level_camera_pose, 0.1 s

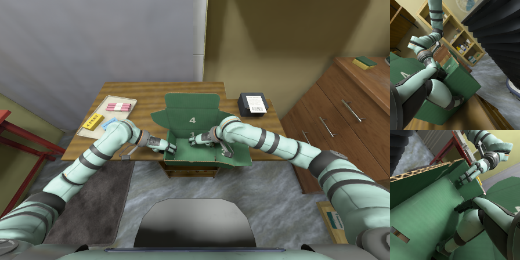R 29 545 263, 0 99 16, -99 -2 10, 81, tips 13 -7 102, 18 84 106, 3 90 105. L -116 528 218, 23 97 0, -97 23 3, 18, tips 13 -28 103, 17 -59 105, 3 -59 105. Base. Head 0 48. Camera 1318, 0 84 54, 100 0 0
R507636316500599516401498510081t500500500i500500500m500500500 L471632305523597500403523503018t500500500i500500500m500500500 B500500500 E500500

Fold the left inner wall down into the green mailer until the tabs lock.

R508638316501599516400499510066t504500501i502490502 L470633305529596499404529503003t502484494i500523492m500511496
